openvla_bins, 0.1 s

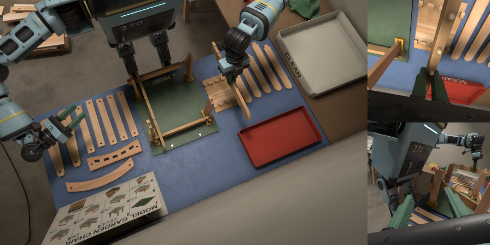R -411 -42 940, 65 -70 28, 72 47 -51, 60. L 198 -174 1006, 7 51 86, 93 -35 13, 11. Base. Camera 1112, 3 -28 -96

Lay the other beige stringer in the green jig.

128 128 128 128 128 128 139 118 130 112 133 126 129 0 128 128 128
